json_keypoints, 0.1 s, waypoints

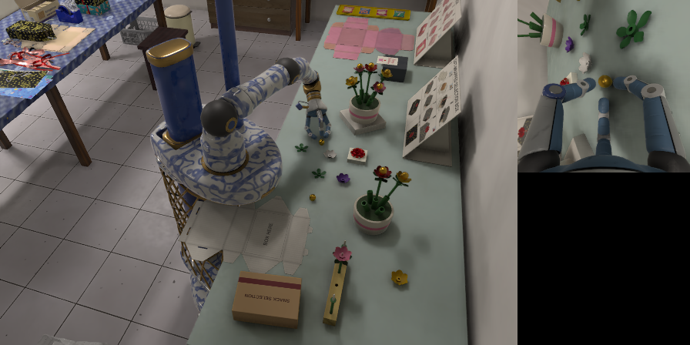R 81 466 31, 69 -47 -54, -44 32 -84, 32, tips 0 -22 146, 22 13 147, -21 12 146. Base. Camera 886 -538 1085, -55 45 -70, 67 74 -5
{"arm": {"points": [-2.3, 522.6, 96.1, 92.5, 457.7, 52.7, 69.4, 474.2, 9.0], "thumb": [0.0, -22.4, 146.1], "index": [21.8, 12.7, 146.5], "middle": [-21.3, 12.4, 146.5]}, "base": [0.0, 0.0, 0.000]}

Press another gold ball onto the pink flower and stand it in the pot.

{"arm": {"points": [8.0, 515.5, 114.6, 96.1, 454.8, 54.4, 68.3, 474.4, 15.9], "thumb": [0.0, -22.5, 146.1], "index": [20.8, 11.7, 146.9], "middle": [-20.4, 11.6, 146.5]}, "base": [-0.4, -0.7, 0.001]}
